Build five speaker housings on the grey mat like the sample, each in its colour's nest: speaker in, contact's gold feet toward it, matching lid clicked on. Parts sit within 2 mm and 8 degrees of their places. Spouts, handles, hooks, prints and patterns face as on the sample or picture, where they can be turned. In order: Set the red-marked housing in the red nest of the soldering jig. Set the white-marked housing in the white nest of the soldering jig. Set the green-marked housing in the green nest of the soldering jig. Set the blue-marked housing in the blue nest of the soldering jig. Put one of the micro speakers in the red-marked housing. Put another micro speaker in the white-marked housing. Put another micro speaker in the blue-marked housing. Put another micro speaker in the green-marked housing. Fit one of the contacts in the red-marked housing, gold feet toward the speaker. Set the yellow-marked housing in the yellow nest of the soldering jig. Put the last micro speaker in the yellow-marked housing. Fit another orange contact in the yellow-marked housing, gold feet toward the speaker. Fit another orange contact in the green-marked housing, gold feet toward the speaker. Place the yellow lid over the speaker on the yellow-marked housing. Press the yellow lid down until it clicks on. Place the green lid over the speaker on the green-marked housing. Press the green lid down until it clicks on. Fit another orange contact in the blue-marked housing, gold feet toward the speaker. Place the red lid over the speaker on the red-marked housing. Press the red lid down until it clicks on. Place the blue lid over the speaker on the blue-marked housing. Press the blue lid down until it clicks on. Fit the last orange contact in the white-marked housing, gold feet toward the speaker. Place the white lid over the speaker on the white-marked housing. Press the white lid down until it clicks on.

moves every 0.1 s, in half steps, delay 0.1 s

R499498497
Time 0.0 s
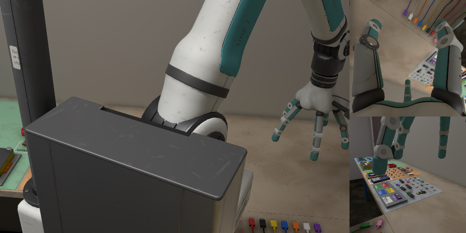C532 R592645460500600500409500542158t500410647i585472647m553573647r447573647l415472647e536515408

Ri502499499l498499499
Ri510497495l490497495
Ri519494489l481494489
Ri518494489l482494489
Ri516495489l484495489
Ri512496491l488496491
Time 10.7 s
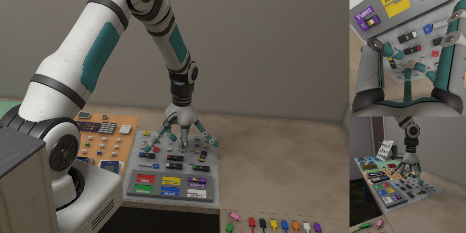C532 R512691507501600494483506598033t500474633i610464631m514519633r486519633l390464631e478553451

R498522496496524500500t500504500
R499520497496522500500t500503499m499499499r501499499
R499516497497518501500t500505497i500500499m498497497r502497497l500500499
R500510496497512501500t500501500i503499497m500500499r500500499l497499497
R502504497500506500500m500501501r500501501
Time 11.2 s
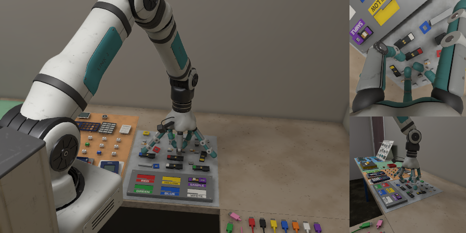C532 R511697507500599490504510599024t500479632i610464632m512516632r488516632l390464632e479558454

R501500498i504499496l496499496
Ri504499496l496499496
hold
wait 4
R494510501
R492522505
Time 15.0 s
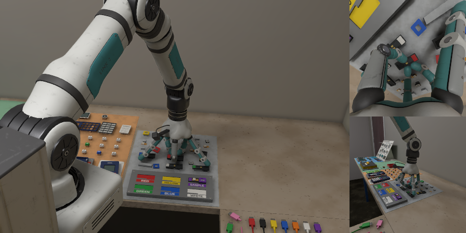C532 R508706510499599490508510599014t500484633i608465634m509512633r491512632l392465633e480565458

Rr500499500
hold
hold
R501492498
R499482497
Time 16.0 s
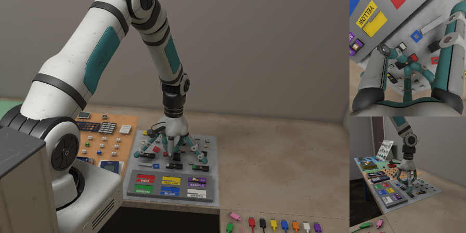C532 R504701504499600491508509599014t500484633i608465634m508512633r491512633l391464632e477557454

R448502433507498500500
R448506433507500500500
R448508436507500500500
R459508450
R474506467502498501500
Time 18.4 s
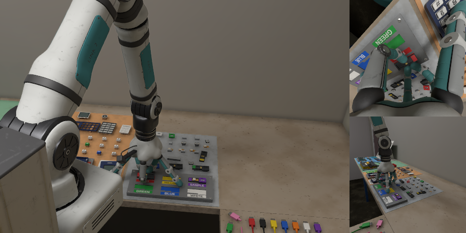C532 R485705483499600500506500600014t500485633i608465634m508512633r491512633l391464632e471547449

R499504494t500499500m500501500r500501500
Rm501501500
Rt500499501i502499498r499501500
Rt500498501i503498497m502501500r499501500
R498502496t500496500i503498497m503503500r498503500
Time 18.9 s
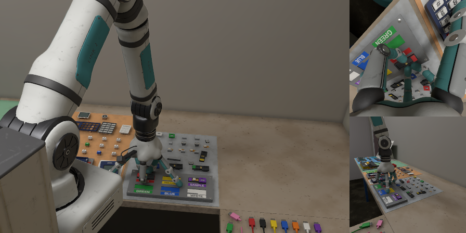C532 R485705483499600500506500600016t500484633i610465632m508514633r491514633l391464632e471548449

Rt500495500i503499497r497503500
Ri497501503m502503500r497504500
Rt500499500i495502504
Ri495502505
Ri495502504
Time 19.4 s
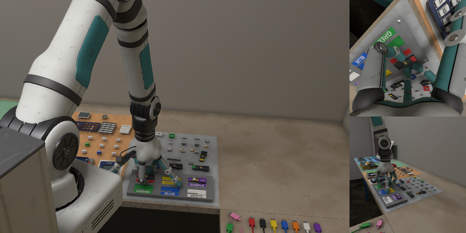C532 R485705483500600500506500600025t500479633i611464631m511516633r488517633l391464632e470548449

Ri495501504
hold
Ri494501504
Rr500500501
Ri494502505
R502492497i494502505
R504482498i493502505
R516478505498498499500i499500500
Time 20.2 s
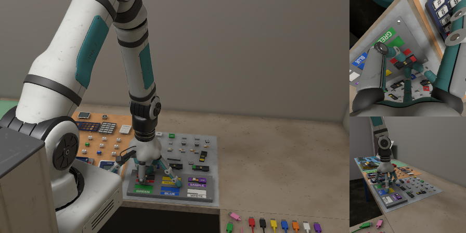C532 R485705483499600500506500600025t500480633i608465633m511517633r487517633l390464632e470547449

R530478517i502499499r500499499l499500499
R553486532496498500500i507498495m501500500l498499498
R572496539491496499500i505498496r501499499
R581500545488496500500i503499497l497499497
R577498543490496501500i503499497l497499497
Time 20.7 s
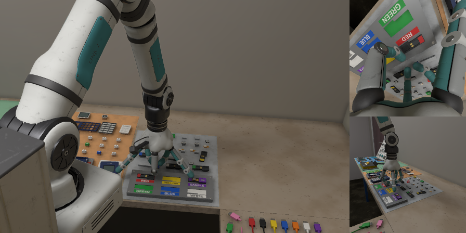C532 R496701489500600496504504600025t500480633i610464632m512517633r487517633l390464632e474549448

R559498533493496500500
R539498520l497499497
R518498509498498499500i504499496
R506498502
Rl497499497
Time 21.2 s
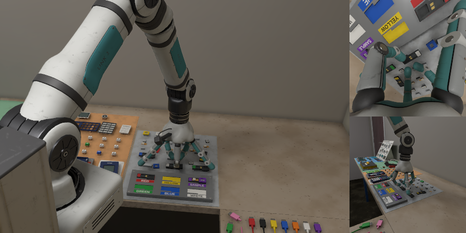C532 R509701497499599489501511599025t500480633i610464632m512517633r488516633l390464631e480556452

hold
hold
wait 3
R492506505
R485516509
R488518507
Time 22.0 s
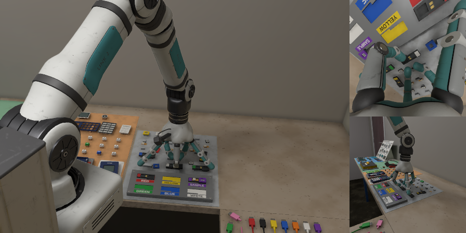C532 R508702498500599489501511599025t500480633i610464631m512517633r488516633l389464631e480556452

R496516502
R499512497
R500510496
R501504498
R501500498
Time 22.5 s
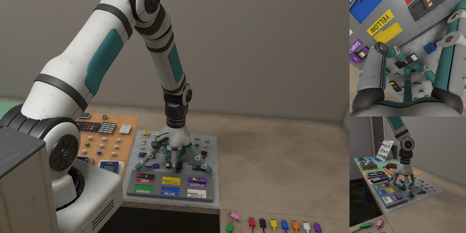C532 R507706499500599489501511599025t500480633i610464631m512517633r488516633l389464631e480560455

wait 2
Rt500502500i502499498m499498500r501499500l498500498
Rt500505500m497496500r503496500
Rt500505500m497496500
Rt500505500m497496500r503496500
Rt500505500m497495500r503496500
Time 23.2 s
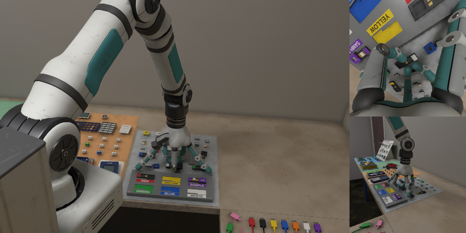C532 R507706499500599489501511599018t500484633i611464631m510514633r490514633l390464632e480560455

Rt500501499m499499499r500499499
Rt500501498i500500499l499499499
Ri499500500
Rl500500499
Ri501500499m501498499l501500500
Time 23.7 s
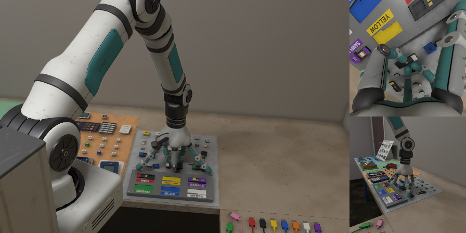C532 R507706499500599489501511599016t500484633i609465633m509513633r491513633l390464632e480560455

hold
Rl502501502
R501496498
R501494498
R501490498
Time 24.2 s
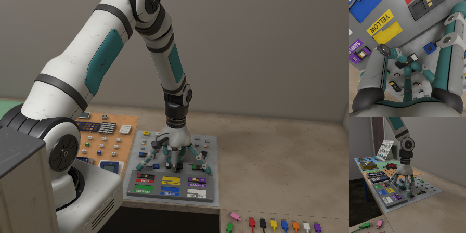C532 R507706499500599489501511599016t500484633i607465634m509513633r491513632l392465633e480560455

R500486496
R509480482503502499500
R520478461504502500500
R538480434507504500500
R552488412510504499500
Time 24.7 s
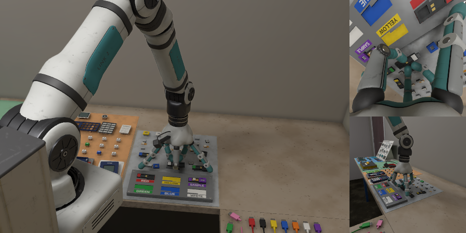C532 R509702495500600491502509600016t500484633i606466635m509513633r491513632l393465634e481555451

R557500401510504499500
R554508404507506500500
R542510427506504499500
R527508451506502499500
R512504474
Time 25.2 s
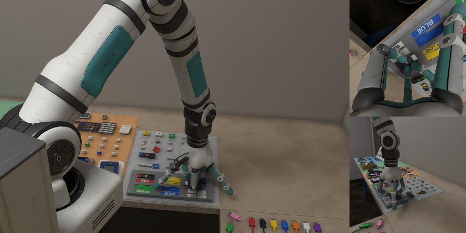C532 R523703472500600499506501600016t500484633i606466635m509513633r491513632l393465634e490550438

hold
hold
hold
hold
hold
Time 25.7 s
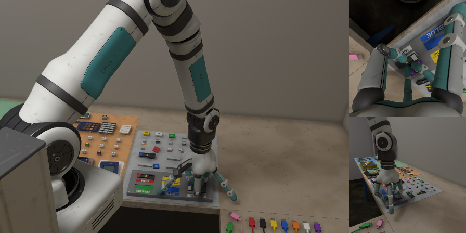C532 R524703469500600500506500600016t500484633i606466635m509513633r491513632l393465634e492550436

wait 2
R501504498500502500500
R503508499500504500500
R503508499
R501504498
R496502495
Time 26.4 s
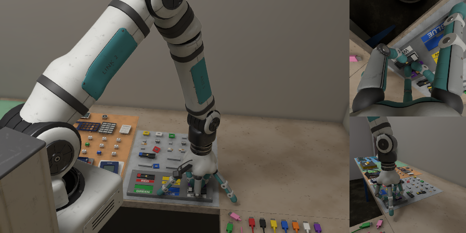C532 R525705469500600500508500600016t500484633i606466635m509513633r491513632l393465634e492551437

R492502495
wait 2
R498500496
hold
Ri502499499
Rt500501500i501500499m500499500r500499500
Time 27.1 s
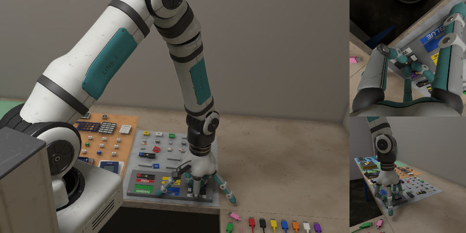C532 R524705469500600500508500600016t500484632i606466635m509513633r491514633l393465634e492551437

R498502496t500499500i500501500m501500500r500501500
Ri500500501m501501500
Rt500498500i499500501r499501500
Rt500498500i498500502m501501500r499501500
Rt500497500i499500501m502502500r498502500
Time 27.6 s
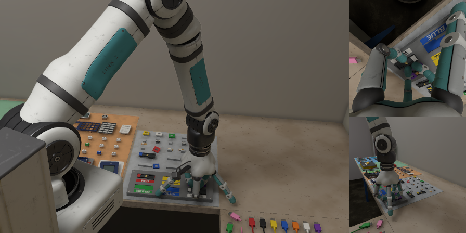C532 R524705469500600500508500600019t500483632i607466635m510514633r490514633l393465634e492551437

Ri499500501r498503500
Ri498500501r498503500
Rr498503501
Ri498500502
Rr498502502
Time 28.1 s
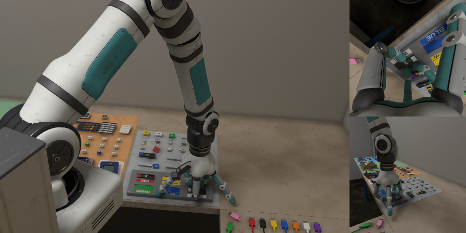C532 R524705468500600500508500600023t500480632i606466635m512516633r489516632l393465634e492551437

Ri499500501
R500500500500500500500i497501502
Ri498500501r498503502
Ri498500501
Ri499500501
R501492498i500500501
R502482501i498501501
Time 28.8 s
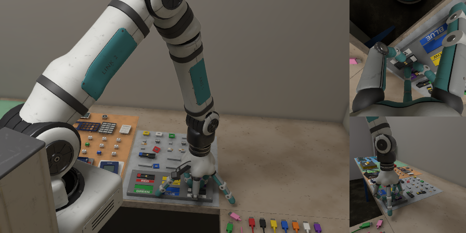C532 R524705469499600500508500600024t500480632i606465635m512516633r488516632l393465634e492551437

R505478515498498499500i501500499m500501500r500501500l499500499
R508480531496498500500i505499496r501499499l497499497
R515488557493496500500i505498496r501498499l496499496
R518496578492494502500t500499500l496498496
R522498588490494501500i504498496
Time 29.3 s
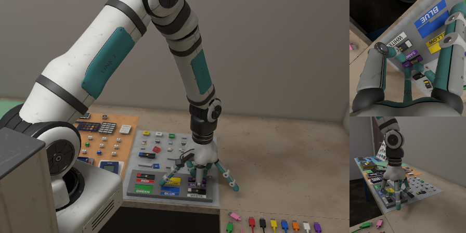C532 R526701478500600496506504600025t500480632i607465634m512517633r488517633l390464631e490551439

R522498583491496499500i504499496l498499499
R517498566494496498500
R511498543
R504498519500498500500i502499498
hold
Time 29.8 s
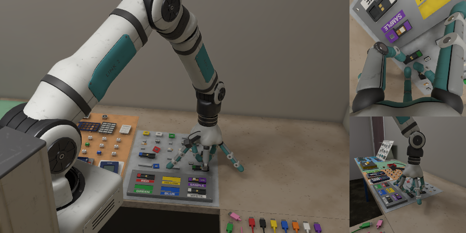C532 R531701496500599490502510599025t500479632i607465634m512517633r488517633l387463629e490561449

R501498498500500500500
hold
hold
hold
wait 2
R491508503507502500500
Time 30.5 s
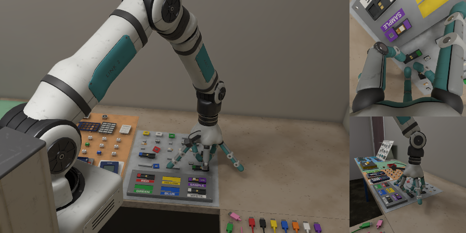C532 R531701496500599489502511599025t500479632i607465635m512517633r488517633l388463629e490562449

R483516508512502500500
R487516506
R494514501
R500514500
R499510497
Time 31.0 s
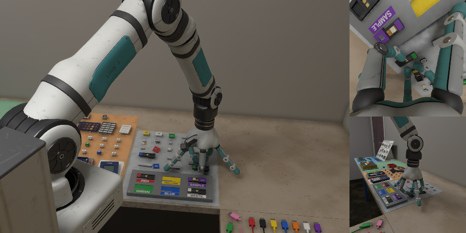C532 R529705498500600494503506600025t500479632i607465635m512517633r488517633l388463629e490562450

R499506497
Ri504499496
Ri505499496
Ri505499495
Rt500502500i506498494m499498499r501499500
R499498497t500505500i504498496m497495499r503496500
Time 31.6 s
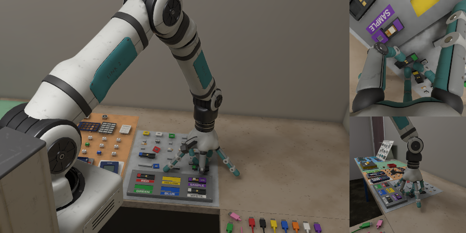C532 R529706498499600494503506600025t500479632i609465633m512517633r488517633l388463629e491564451

hold
Rt500505500m497496500r503496500
Rt500505500m497496500r503496500
Rt500501499m500499499r500499499
Ri500500499r500499498l501501501
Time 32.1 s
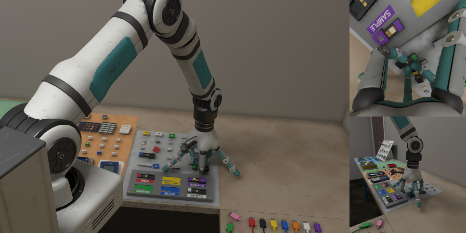C532 R529706497500600494503506600016t500484634i611464631m509513634r491513634l388463629e491563451

Ri499500500l502501502
Rl502501502
Ri501500500l502501502
hold
hold
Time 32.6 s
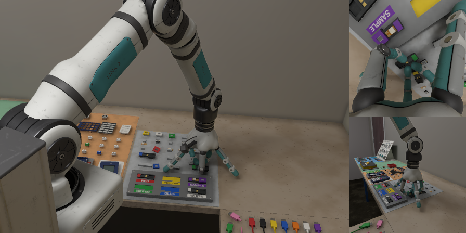C532 R529706498499600494503506600016t500484632i609464633m509513632r491513632l390464632e491564451

R501496498i499500500
R499492497i497501502
R499488497
R497486498
R485482490
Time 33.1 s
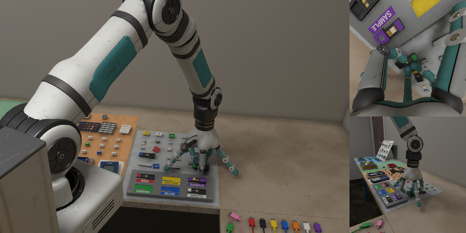C532 R529705497500600494503506600016t500484632i607465634m509513632r491513632l390465632e491563450

R470478481503500499500
R446480465503502499500
R428486453503502499500
R418492450503502499500
R417498449502502501500
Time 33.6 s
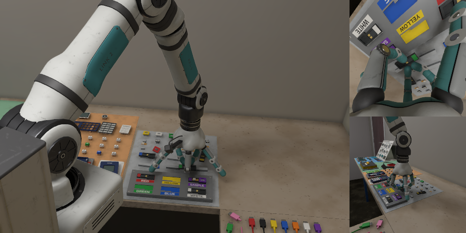C532 R516701490500600496504504600016t500484632i607465634m509513632r491513632l390465632e485554447

R417502449503502502500
R418504447
R418506447502502501500
R423508450503502499500
R439508461
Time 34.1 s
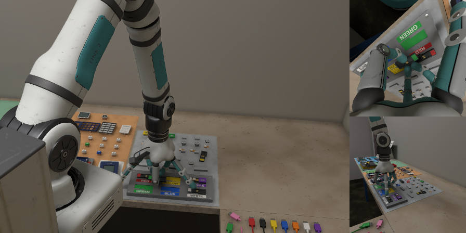C532 R493702476500600499506501600016t500484632i607465634m509513632r491513632l390465632e475545444

R460504474502500501500
R480502487
hold
hold
hold
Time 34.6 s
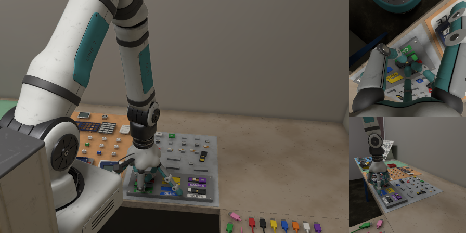C532 R485703472500600500506500600016t500484632i607465634m509513632r491513632l391465632e471543444

hold
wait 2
R502504497500502500500
R504508498
R504508498
R501506498
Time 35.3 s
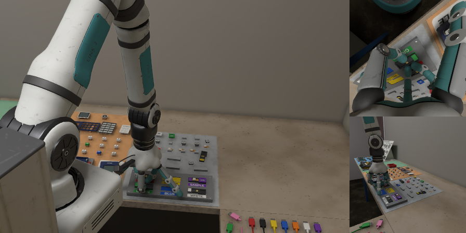C532 R485705472500600500507500600016t500484632i607465634m509513632r491513632l391465632e472544444

R496502495
R493500496
R495500497r499499500
hold
hold
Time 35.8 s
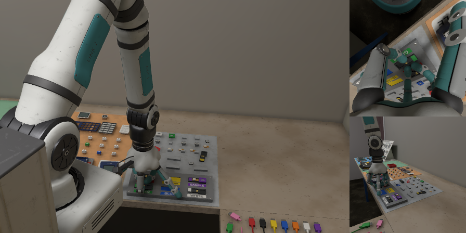C532 R485705471500600500507500600016t500484632i607465634m509513632r490514632l391465632e472545445

hold
Rm500499500r500499500
Rt500499500m501500500r500501500
Rm501501500
Rt500498500r499501500
Rt500498500m501501500r499501500
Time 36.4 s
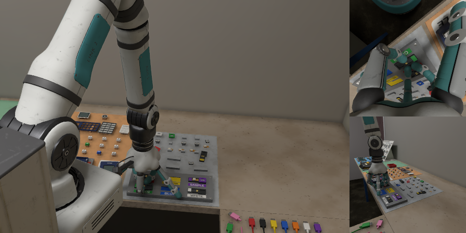C532 R484705471500600500507500600018t500484632i607465634m510514633r490514633l391465632e472545445

Rt500498500m501502500r498502500
Rt500498500i502499499r499501500l499500499
Ri504499497m501501500r499501500l498499498
Ri504499497l497499497
Ri502499498m501500500
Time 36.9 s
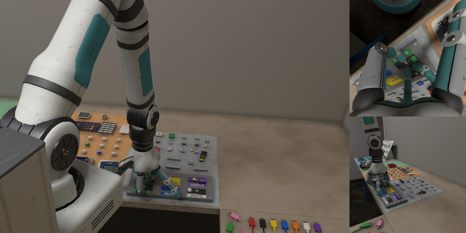C532 R484705471500600500507500600023t500481632i610464632m511516633r489516633l390464631e472545445

Rt500500501i504499496
Ri503499497
R499496497t500499500
R499490497t500499500i503499497
R500482500
R503480514
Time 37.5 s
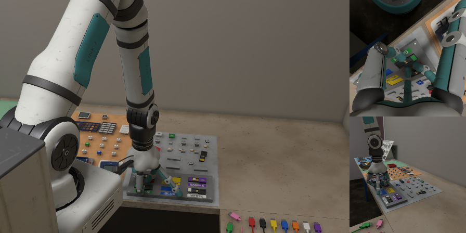C532 R484704471500600500507500600024t500480633i611464631m512516633r489516633l388464630e471544445

R503482533
R504488560
R506496580500498500500
R505500589
R504498590502498501500
